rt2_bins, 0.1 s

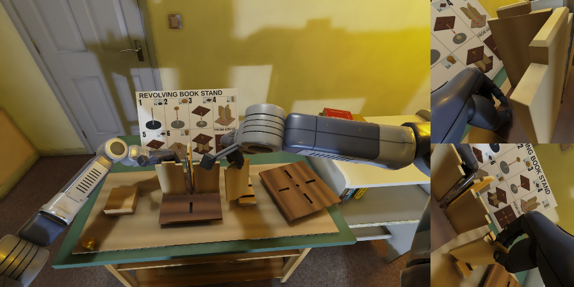R 490 -91 218, 10 -23 -97, 92 38 1, 2, tips 15 37 124, 24 54 126, 6 55 125, -9 40 58, -21 39 53. L 600 105 63, -11 -36 -92, -75 64 -16, 3, tips 15 -34 124, 16 -59 125, 6 -44 74, -10 -40 66, -21 -39 60. Base. Camera 119 -6 606, 76 -5 -64, -7 -100 0

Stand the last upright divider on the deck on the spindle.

0 126 136 128 127 127 142 255 128 128 128 128 128 128 128 128 128 128 128 128 128 128 128 128 128 128 128 128 128 246 128 128 128 128 128 128 128 128 128 128 128 128 128 128 128 128 128 128
